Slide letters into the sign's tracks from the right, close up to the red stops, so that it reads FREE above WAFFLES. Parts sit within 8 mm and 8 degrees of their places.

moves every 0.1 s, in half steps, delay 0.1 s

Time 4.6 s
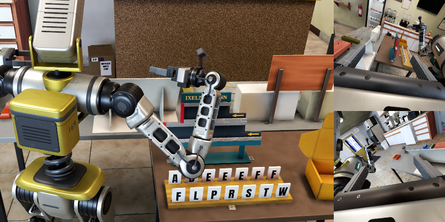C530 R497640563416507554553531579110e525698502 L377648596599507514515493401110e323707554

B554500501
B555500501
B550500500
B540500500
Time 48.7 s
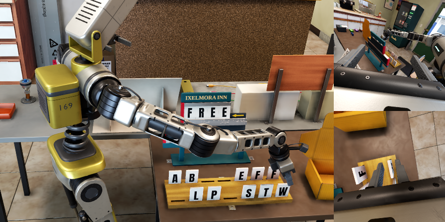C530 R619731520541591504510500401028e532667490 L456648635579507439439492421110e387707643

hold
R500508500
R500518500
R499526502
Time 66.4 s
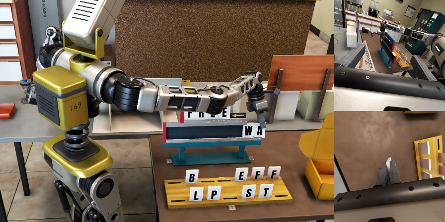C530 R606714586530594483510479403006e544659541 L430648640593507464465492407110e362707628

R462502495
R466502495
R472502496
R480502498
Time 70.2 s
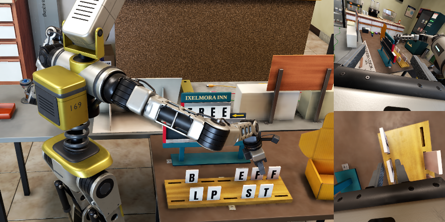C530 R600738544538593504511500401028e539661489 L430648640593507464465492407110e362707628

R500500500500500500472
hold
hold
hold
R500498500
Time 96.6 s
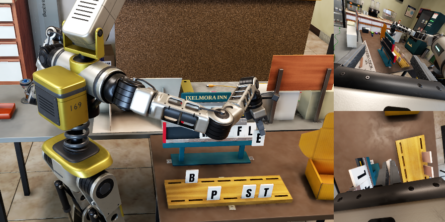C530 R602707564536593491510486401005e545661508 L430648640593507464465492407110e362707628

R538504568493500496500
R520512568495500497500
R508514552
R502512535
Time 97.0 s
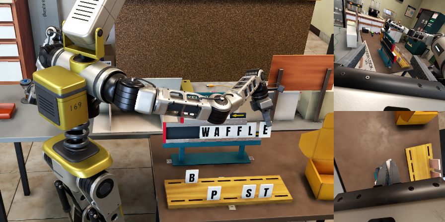C530 R611707579537592485510480402005e546660530 L430648640593507464465492407110e362707628

R500508516
hold
hold
R500500500498500499500
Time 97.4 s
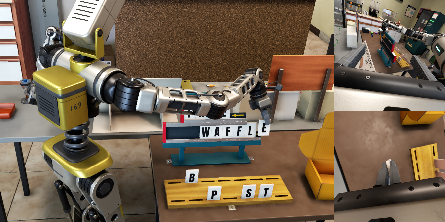C530 R611708584538591485510480403005e545660536 L430648640593507464465492407110e362707628

hold
hold
R500504509
R499510518
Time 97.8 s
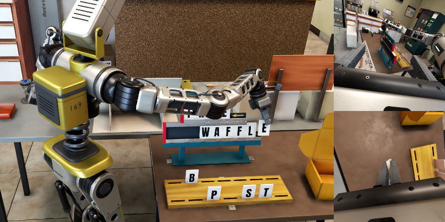C530 R611708584538591484510479403005e545660536 L430648640593507464465492407110e362707628

R499514518
R500516509
R499518502
R497516496
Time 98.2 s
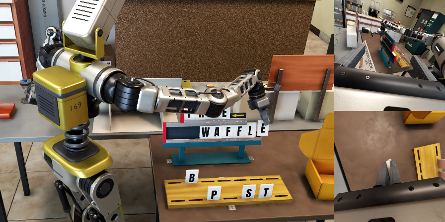C530 R611711587538591484510479403005e544661540 L430648640593507464465492407110e362707628

R484510496
R472504496
R463500496501500503500
R460502494
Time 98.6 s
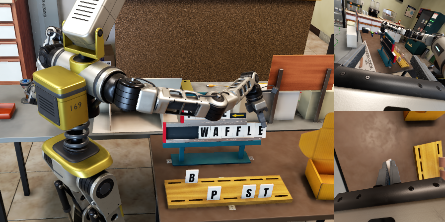C530 R608713586538591484510479403005e545663536 L430648640593507464465492407110e362707628

R460502494
R464502494
R477500497
R489500499499500502523
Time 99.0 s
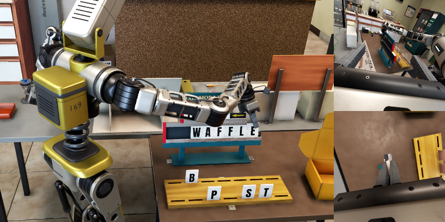C530 R599713585538591485510480403005e545665530 L430648640593507464465492407110e362707628

R496502500
R497500501500500500500
R500500500
hold
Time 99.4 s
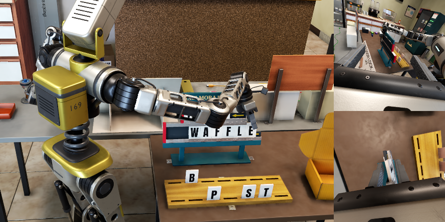C530 R597713585537591485510479403028e545665529 L430648640593507464465492407110e362707628

hold
hold
R501488503
R503474506
R505460507
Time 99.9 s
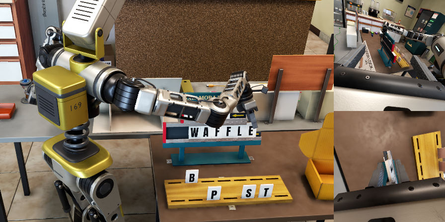C530 R598712585537591485510480403028e545665529 L430648640593507464465492407110e362707628

R505452498
R505454466503500499500
R503464431504500500500
R496482407506500501500
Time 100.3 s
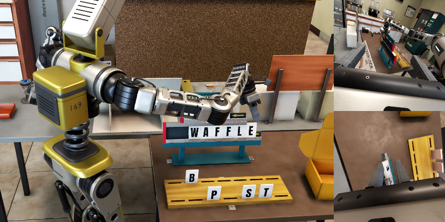C530 R599702581538591486510481402028e546661527 L430648640593507464465492407110e362707628

R488500400508500502500
R483520400508500502500
R482534404508500502500
R480542407508500502500
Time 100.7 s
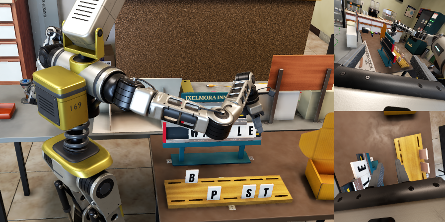C530 R596704560537593491510487401028e544660503 L430648640593507464465492407110e362707628

R479546409506500501500
R479546409506500501500
R479546409508500502500
R479548409509500500500
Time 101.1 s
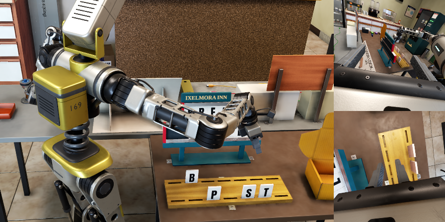C530 R592713539537593496511492401028e536654482 L430648640593507464465492407110e362707628

R480548412509500500500
R482554424508500502500
R487558441506500501500
R493550462
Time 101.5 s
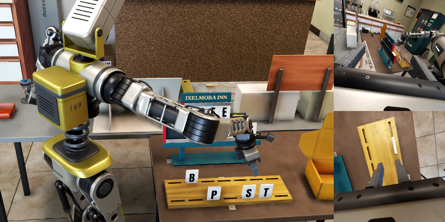C530 R587725521536593502510498401028e527643470 L430648640593507464465492407110e362707628

R498536478502500501500
R499518493
R498506499
hold
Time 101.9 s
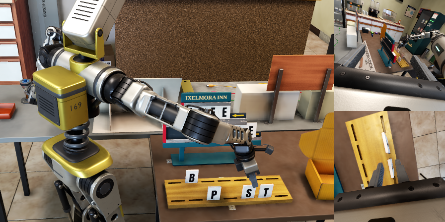C530 R587731517536593504510500401028e526642469 L430648640593507464465492407110e362707628

hold
R500510500
R500522500
R500530500500502500500
R500532500
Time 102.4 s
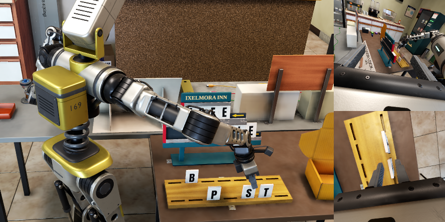C530 R586734517535593504511500401028e527643470 L430648640593507464465492407110e362707628

R500524500
R501510498
R500502500
hold
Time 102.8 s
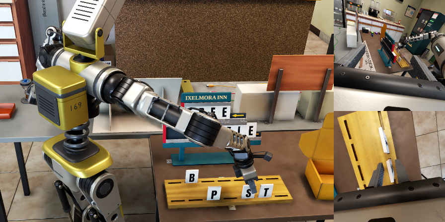C530 R587739517536593503510500400028e528645471 L430648640593507464465492407110e362707628

R500500500502500501472
R500500500
hold
hold
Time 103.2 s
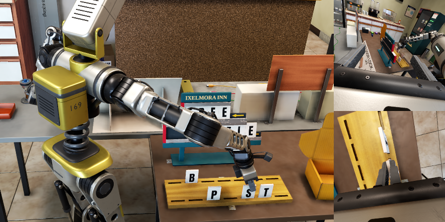C530 R586739517535594504510500400006e528645471 L430648640593507464465492407110e362707628

R500494500
R500482500
R501460503
R499440506498500499500
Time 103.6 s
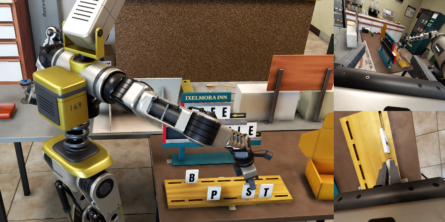C530 R586736517535593504510500400005e528644471 L430648640593507464465492407110e362707628

R500424513496500500500
R501410523494500499500
R509416541494500499500
R523434562491500500500
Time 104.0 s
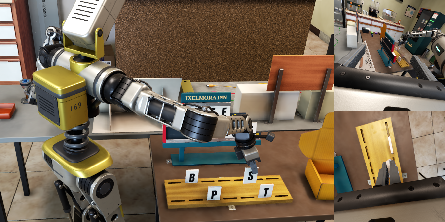C530 R587718521536593501510497401005e525640468 L430648640593507464465492407110e362707628

R536456581491500500500
R543474589492500498500
R545484593492500498500e554564589
R545486593492500498500
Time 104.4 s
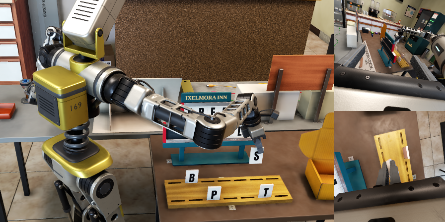C530 R595710539536593495510491401005e534652479 L430648640593507464465492407110e362707628

R547484594492500498500
R546486591492500498500
R545488590494500499500
R542490591494500499500
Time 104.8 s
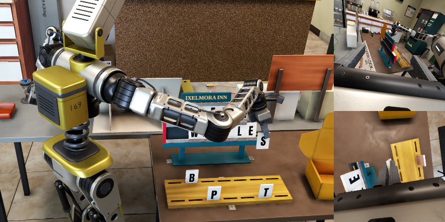C530 R605706559537592490510485402005e544661502 L430648640593507464465492407110e362707628

R535498587492500498500
R523510583493500496500
R515516569
R507514549498500499500
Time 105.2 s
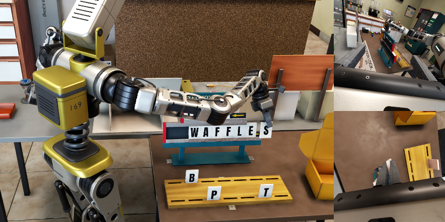C530 R611707578537592485509480403005e546662528 L430648640593507464465492407110e362707628

R501510528
hold
hold
hold
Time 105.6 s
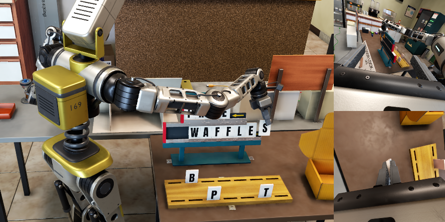C530 R612708584537591484509479403005e545661537 L430648640593507464465492407110e362707628

hold
R498504512501498498500
R497510523
R497514519
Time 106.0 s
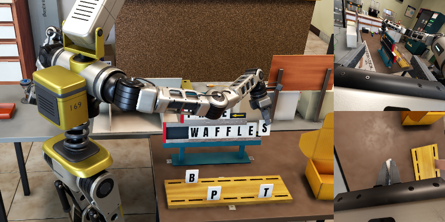C530 R611709585538591485510480403005e545661537 L430648640593507464465492407110e362707628

R499514511
R499518502
R496518498
R484510496
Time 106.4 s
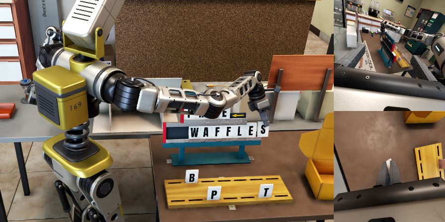C530 R611713587538591485510480403005e544662540 L430648640593507464465492407110e362707628

R472504496
R462502495
R457502495
R459502496
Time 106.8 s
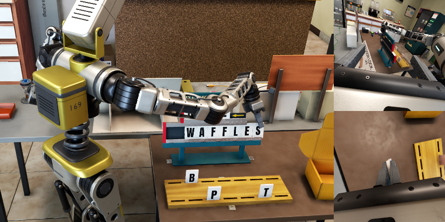C530 R604713586539591485510480403005e544665535 L430648640593507464465492407110e362707628

R466502495
R477502497
R488502498499500502523
hold
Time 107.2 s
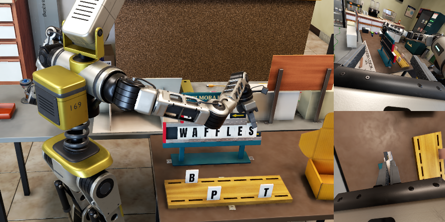C530 R598713585538591485510480403011e545666529 L430648640593507464465492407110e362707628

hold
hold
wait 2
R510500503
R521500502500500504500
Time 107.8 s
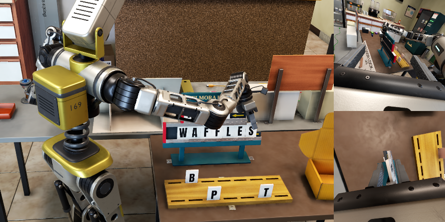C530 R598714585538591484510479403028e545667529 L430648640593507464465492407110e362707628

R530502503499502506500
R536502506501502507500
R532502504499502506500
R526500503500502504500
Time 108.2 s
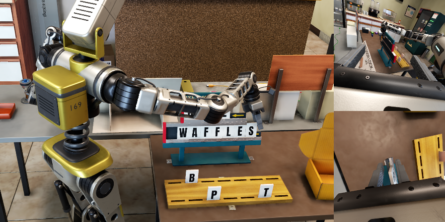C530 R605714586533593484510479403028e544665536 L430648640593507464465492407110e362707628

hold
hold
R500500500
R500500500500500500471
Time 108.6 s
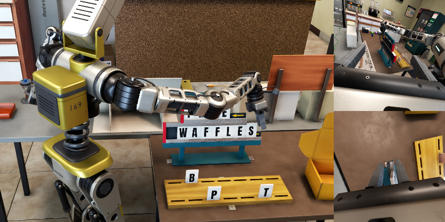C530 R607714586531593483510480403028e544663540 L430648640593507464465492407110e362707628

hold
hold
hold
hold
R488502498500502509500
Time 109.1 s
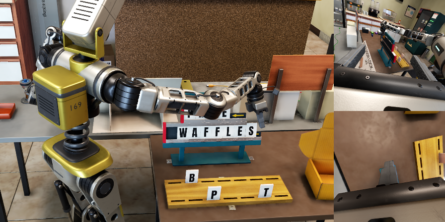C530 R607714586531593483510479403000e544663540 L430648640593507464465492407110e362707628

R472506496498504520500
R463506496496504528500
R458508493495506529500
R458508493497506530500
